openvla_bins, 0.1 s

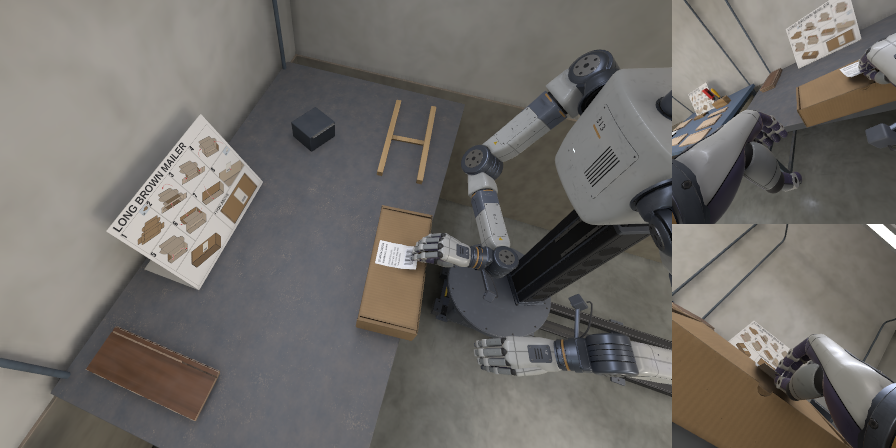R 223 92 966, -83 12 55, -54 -45 -71, 0, tips 15 41 124, 21 53 125, 5 51 124, -12 47 120, -27 50 109. L 367 289 814, -26 34 91, 97 10 24, 59, tips 16 -9 124, 21 -84 126, 4 -83 125, -13 -84 122, -27 -86 109. Base. Camera 982, 0 -50 -86

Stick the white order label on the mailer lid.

127 127 127 126 135 125 0 128 125 128 128 130 128 128 130 128 128 131 129 128 130 128 128 128 128 128 128 128 157 128 128 128 128 128 128 128 128 128 128 128 128 128 128 128 128 128 128
